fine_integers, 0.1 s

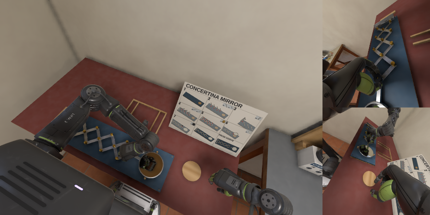R 289 -355 161, 0 0 -100, 33 94 0, 10, tips 15 29 125, 15 64 125, 7 43 74, -10 40 66, -21 39 59. L 279 58 49, 0 -1 -100, 47 -88 0, 20, tips 16 -29 124, 23 -65 125, 6 -63 124, -10 -43 56, -22 -42 51. Base. Camera 123 -141 838, 52 18 -84, 41 -91 6
28948,-35506,16085,-5316,-30948,-61,959,1505,2929,12453,1526,6448,12547,665,4328,7433,-988,3992,6572,-2139,3932,5948,27909,5811,4859,30427,7628,-37,2000,1642,-2924,12368,2345,-6540,12477,591,-6306,12408,-993,-4289,5602,-2206,-4201,5088,0,0,0

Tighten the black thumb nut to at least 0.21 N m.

28941,-35521,16086,-5322,-30949,-50,982,1497,2883,12434,1518,6490,12532,652,4389,7353,-991,3991,6581,-2083,3861,5891,27879,5836,4875,30596,6969,-39,512,1178,-6005,11075,2158,-4994,11961,592,-5246,11958,-1004,-4312,5597,-2172,-4202,5078,-7,-14,-1
